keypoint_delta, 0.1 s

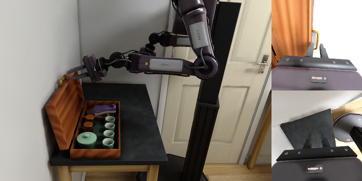R 69 436 1363, -31 95 4, 94 31 -13, 30. L -256 325 841, -94 35 -8, -35 -94 -2, 20. Base. Camera 600, 3 41 91, 100 -6 0

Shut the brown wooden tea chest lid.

R500500500500500500500500500 L498500500 B500500500
